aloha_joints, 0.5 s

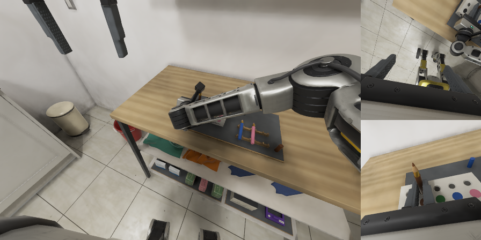R joints 92 -2 -120 88 -151 89 -58, 563 1 76, 89 -25 -38, -26 -96 0, 10. L joints 140 50 -104 104 -53 106 -124, 354 220 339, 0 0 -100, 0 -100 0, 110. Torso joints 407. Base. Camera 119 13 420, 68 11 -73, 16 -99 0
[2.441, 0.869, -1.814, 1.816, -0.924, 1.852, -2.168, 1.00, 1.602, -0.027, -2.098, 1.528, -2.632, 1.560, -1.004, 0.09, 0.407, 0.000, 0.000, 0.000]

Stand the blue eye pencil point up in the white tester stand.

[2.442, 0.869, -1.814, 1.816, -0.923, 1.852, -2.167, 1.00, 1.614, -0.018, -2.085, 1.557, -2.619, 1.572, -1.003, 0.21, 0.407, 0.000, 0.000, 0.000]
